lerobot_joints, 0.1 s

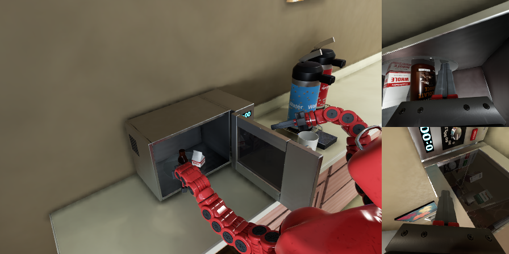R joints 13 31 -8 13 67 -32 83, 685 107 313, 23 92 -32, -46 -19 -87, 0. L joints 24 23 12 15 23 -28 -16, 735 596 24, 69 31 -66, -37 93 6, 0. Torso joints 571. Camera -284 429 898, 87 5 -50, 1 -100 -9
{"right_j1.pos": 13.5, "right_j2.pos": 31.4, "right_j3.pos": -8.3, "right_j4.pos": 13.2, "right_j5.pos": 66.6, "right_j6.pos": -31.9, "right_j7.pos": 82.7, "right_grip.pos": 0, "left_j1.pos": 24.0, "left_j2.pos": 22.9, "left_j3.pos": 12.2, "left_j4.pos": 15.2, "left_j5.pos": 22.5, "left_j6.pos": -27.6, "left_j7.pos": -15.9, "left_grip.pos": 0, "t1.pos": 571.3}

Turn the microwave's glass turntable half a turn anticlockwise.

{"right_j1.pos": 13.5, "right_j2.pos": 31.5, "right_j3.pos": -8.3, "right_j4.pos": 13.2, "right_j5.pos": 66.6, "right_j6.pos": -31.9, "right_j7.pos": 82.5, "right_grip.pos": 0, "left_j1.pos": 21.4, "left_j2.pos": 22.2, "left_j3.pos": 12.6, "left_j4.pos": 17.3, "left_j5.pos": 20.8, "left_j6.pos": -30.8, "left_j7.pos": -9.2, "left_grip.pos": 0, "t1.pos": 571.1}
